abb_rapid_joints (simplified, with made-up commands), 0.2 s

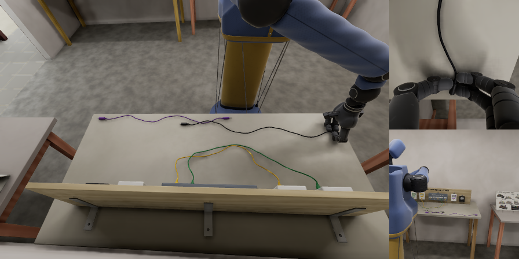R joints 97 -12 -115 89 -55 5 11, 602 356 850, -1 15 -99, -100 -3 0, 4, tips 0 -14 156, 15 13 156, -15 12 158. Torso joints 739. Camera 1126 -165 1570, -55 -13 -83, -14 99 -6
MoveAbsJ [96.6,-12.1,-115.3,89.5,-54.8,5.0,10.7], v10, fine, tool0;
g_MoveTo 3.6;
Set_thumb [0.0,-13.6,156.5];
Set_index [15.2,13.0,155.7];
Set_middle [-15.2,12.0,158.4];
Set_torso [738.8];

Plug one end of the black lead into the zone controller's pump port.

MoveAbsJ [97.4,-11.6,-114.3,90.5,-55.5,4.8,12.1], v80, fine, tool0;
g_MoveTo 0.0;
Set_thumb [0.0,4.8,144.1];
Set_index [15.2,1.1,150.5];
Set_middle [-15.2,-7.0,149.3];
